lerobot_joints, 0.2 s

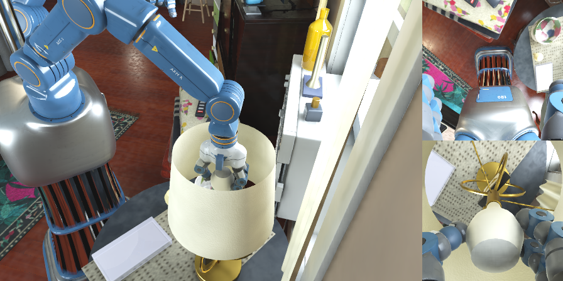R joints 55 30 3 87 -18 49 1, 320 -601 436, 0 0 -100, 73 -69 0, 47, tips 0 -36 115, 19 32 117, -18 35 117. L joints -36 30 -6 85 -15 77 125, 448 -6 668, 0 0 -100, 0 -100 0, 115, tips 0 72 116, 15 -71 117, -15 -71 117. Torso joints 274. Camera 21 -1048 1001, 39 66 -64, 86 -51 1
{"right_j1.pos": 55.3, "right_j2.pos": 29.6, "right_j3.pos": 2.7, "right_j4.pos": 86.5, "right_j5.pos": -18.1, "right_j6.pos": 48.9, "right_j7.pos": 0.5, "right_grip.pos": 41, "right_thumb_x.pos": 0.0, "right_thumb_y.pos": -36.1, "right_thumb_z.pos": 115.1, "right_index_x.pos": 19.0, "right_index_y.pos": 32.1, "right_index_z.pos": 116.9, "right_middle_x.pos": -18.1, "right_middle_y.pos": 35.2, "right_middle_z.pos": 117.1, "left_j1.pos": -35.9, "left_j2.pos": 29.6, "left_j3.pos": -6.1, "left_j4.pos": 84.7, "left_j5.pos": -14.6, "left_j6.pos": 76.6, "left_j7.pos": 125.1, "left_grip.pos": 100, "left_thumb_x.pos": 0.0, "left_thumb_y.pos": 72.0, "left_thumb_z.pos": 115.6, "left_index_x.pos": 15.2, "left_index_y.pos": -70.7, "left_index_z.pos": 117.3, "left_middle_x.pos": -15.2, "left_middle_y.pos": -70.6, "left_middle_z.pos": 117.3, "t1.pos": 274.1}

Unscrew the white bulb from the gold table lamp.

{"right_j1.pos": 59.9, "right_j2.pos": 29.8, "right_j3.pos": 8.8, "right_j4.pos": 86.3, "right_j5.pos": -21.4, "right_j6.pos": 49.8, "right_j7.pos": -26.2, "right_grip.pos": 28, "right_thumb_x.pos": 0.0, "right_thumb_y.pos": -21.9, "right_thumb_z.pos": 110.9, "right_index_x.pos": 5.1, "right_index_y.pos": 22.1, "right_index_z.pos": 112.9, "right_middle_x.pos": -4.3, "right_middle_y.pos": 21.1, "right_middle_z.pos": 112.0, "left_j1.pos": -35.9, "left_j2.pos": 29.6, "left_j3.pos": -6.1, "left_j4.pos": 84.7, "left_j5.pos": -14.6, "left_j6.pos": 76.6, "left_j7.pos": 125.1, "left_grip.pos": 100, "left_thumb_x.pos": 0.0, "left_thumb_y.pos": 72.0, "left_thumb_z.pos": 115.6, "left_index_x.pos": 15.2, "left_index_y.pos": -70.7, "left_index_z.pos": 117.3, "left_middle_x.pos": -15.2, "left_middle_y.pos": -70.7, "left_middle_z.pos": 117.3, "t1.pos": 274.1}
